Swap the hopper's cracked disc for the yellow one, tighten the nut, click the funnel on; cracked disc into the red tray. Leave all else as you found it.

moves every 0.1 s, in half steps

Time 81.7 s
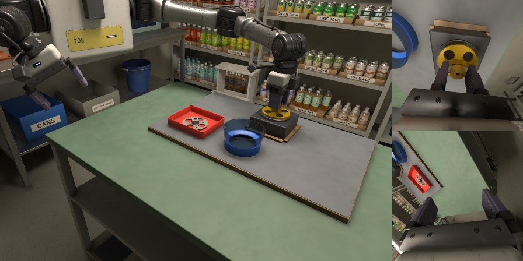C531 R421571401543590510418544463094e320539386 L566593442500600500559500581037e533543516

L500502500500388500500e500500500
L500500500500388500500
L500498500500388500500
L500500500500390500500
L498500500500390500500e500502500
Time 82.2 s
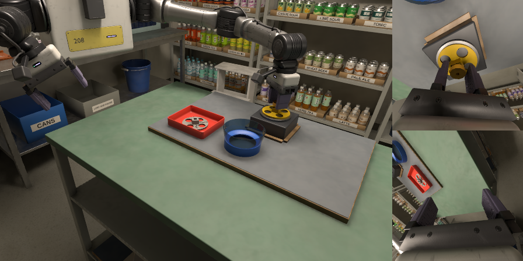C531 R421571401543590510418544463094e320539386 L566593442500600500463500593037e533544516

L500502500500396500500
L500500500500434500500
L500500500500474500500
hold
L500500500500500500485
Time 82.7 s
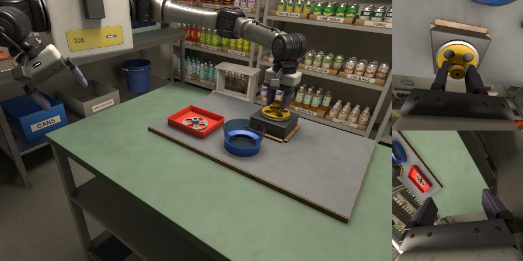C531 R421571401543590510418544463094e320539386 L566593442500600500423500563037e533545516

hold
hold
hold
hold
hold
L500500500500508500500
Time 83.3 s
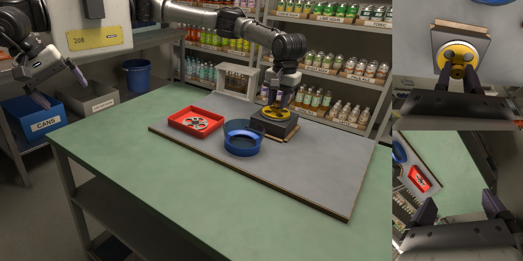C531 R421571401543590510418544463094e320539386 L566593442500600500423500563028e533545516

L500500500500544500500
L500500500498582500500e502492504
L500500500498602500500
L500500500500606500500
L500500500500606500500
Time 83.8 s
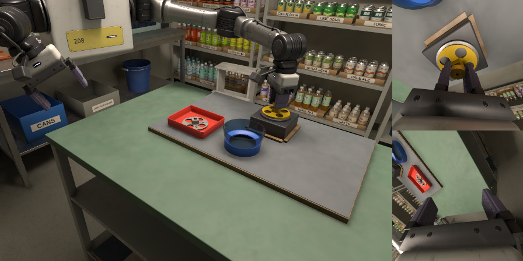C531 R421571401543590510418544463094e320540386 L566593442500600500481500598028e533544516

L500500500500606500500
L500500500500606500500e500496500
L500500500500606500500
L500500500500606500500
L500500500500606500500
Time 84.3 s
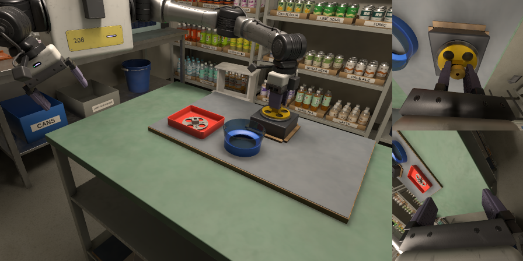C531 R421571401543590510418544463094e320539386 L566594442500600500576500565028e533544516

L500500500500606500500e500496502
L500500500500606500500
L500500500500606500500
L500500500500606500500e500496502
L500500500500606500500
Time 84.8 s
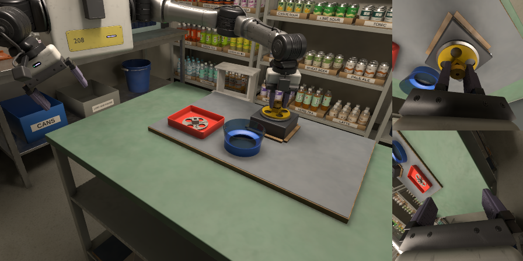C531 R421571401543590510418544463094e320539386 L566594442500600500599500484028e533543516

L500500500500606500500
L500500500500606500500
L500498500500606500500e502494496
L500498500500606500500
L500498500500606500500
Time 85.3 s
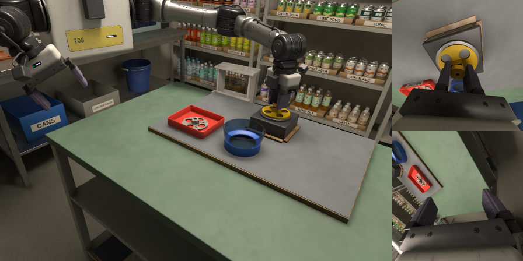C531 R421571401543590510418544463094e320539386 L566594442500600500534500406028e533543516

L500498500500606500500
L500498500500606500500e502496496
L500498500500606500500
L500498500500606500500
L500498500500606500500
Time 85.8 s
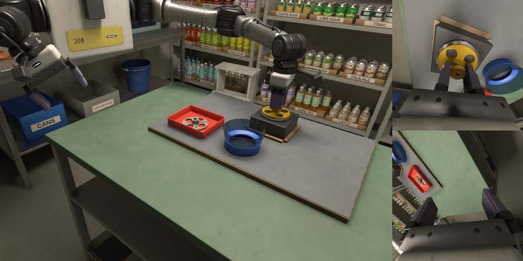C531 R421571401543590510418544463094e320539386 L566594442500600500442500419028e533543516

L500498500500600500500e500496500
L500498500500564500500
hold
L500498500500504500500
hold
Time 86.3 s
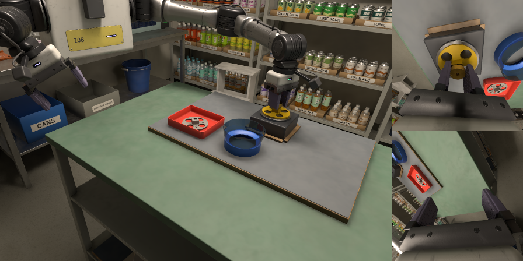C531 R421571401543590510418544463094e320539386 L566594442500600500416500446028e533542516

hold
hold
hold
hold
L500496500
hold
hold
L500496500500500500510
L500496500500500500509
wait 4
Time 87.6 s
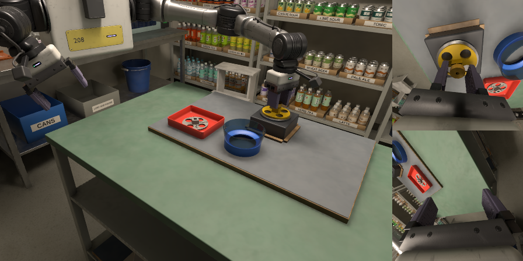C531 R421571401543590510418544463094e320539386 L566593442500600500416500446037e533542516

L500502500500476500500
L500502500500436500500
L500500500500406500500e500498502
L500500500500396500500
L500500500500394500500
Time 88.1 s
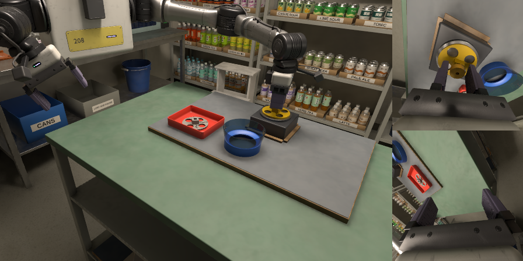C531 R421571401543590510418544463094e320539386 L566593442500600500460500408037e533542516

L500502500500394502500
L498500500500394502500e500496500
L500500500502394500500
L500498500502394500500
L500500500500394500500
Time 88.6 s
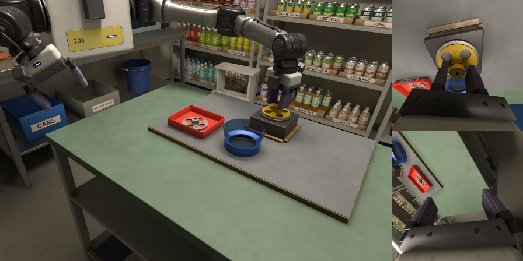C531 R421571401543590510418544463094e320539386 L566593442500600500560500420037e533542516

L500500500500394500500
L500500502500394500500e500500504
L500500500500394500500
L500500500500394500500
L500500500500394500500e502498496
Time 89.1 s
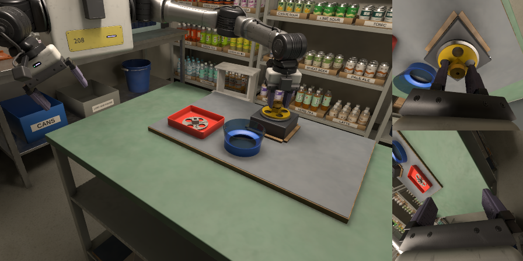C531 R421571401543590510418544463094e320539386 L566593442500600500600500505037e533543516

L500500500500394500500
L500498500500394500500
L500500500500394500500
L500500500500394500500e500498500
L500500500500394500500
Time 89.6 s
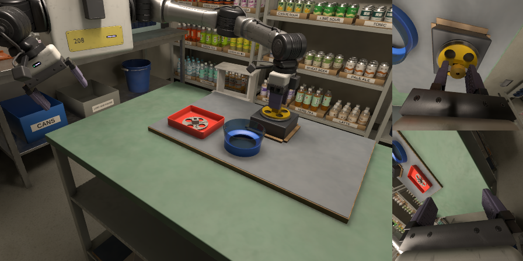C531 R421571401543590510418544463094e320539386 L566593442500600500561500579037e533543516

L500500500500394500500
L500502500500394500500
L500500500500394500500e500496500
L500500500500394500500
L500498500500394500500
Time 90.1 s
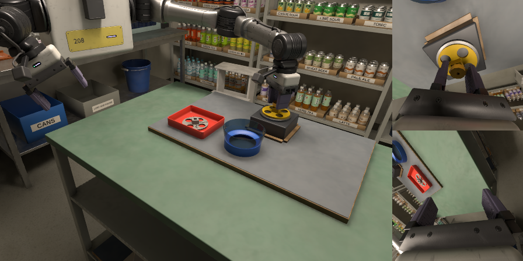C531 R421571401543590510418544463094e320539386 L566593442500600500460500592037e533543516

L500500500500394500500
L500500500500418500500
L500502500500458500500
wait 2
L500500500500500500485
hold
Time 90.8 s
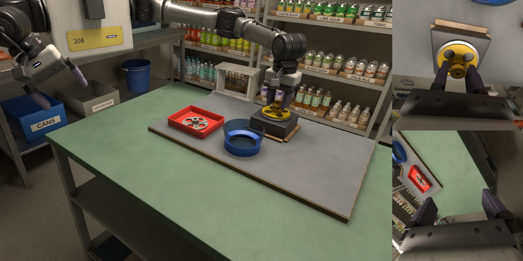C531 R421571401543590510418544463094e320539386 L566593442500600500423500563037e533545516

hold
hold
hold
hold
L500500500500524500493
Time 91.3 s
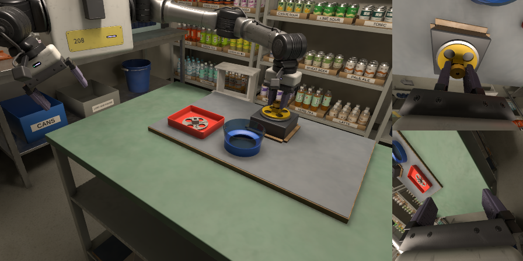C531 R421571401543590510418544463094e320539386 L566593442500600500422500563029e533545516

L500500500500564500500e500494502
L500500500500594500500
L500500500500604500500
L500500500500606500500e500494502
L500500500500606500500
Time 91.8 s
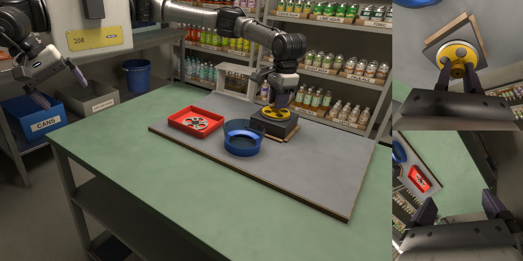C531 R421571401543590510418544463094e320539386 L566593442500600500489500599029e533544516

L500498500500606500500
L500498500500606500500
L500498500500606502500
L500498500500606502500e500494498
L500498500500606500500
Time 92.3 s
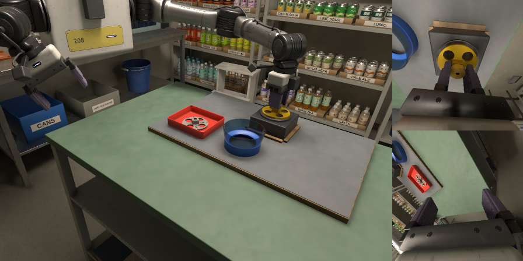C531 R421571401543590510418544463094e320539386 L566593442500600500576500565029e533543516

L500498500498606500500
L500498500500606500500
L500498500500606500500e500494502
L500498500500606500500
L500498500500606500500
